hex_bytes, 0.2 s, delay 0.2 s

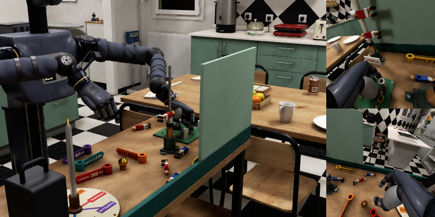R -164 398 1155, 29 91 28, 70 0 -72, 16, tips 15 25 124, 15 69 125, 7 43 74, -10 40 66, -22 39 60. L 91 559 1454, 4 92 -39, -99 0 -11, 7, tips 15 -31 125, 15 -62 126, 6 -43 74, -10 -40 66, -21 -39 59. Base. Camera 600, 0 30 95, 100 0 0

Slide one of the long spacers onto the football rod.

800800800800800800D4380080080080080080080080080080080080080080080083F7FF76B800800800FFF80C7847DF81286A7E38008007EC8018007DC7FC8017D9800800800
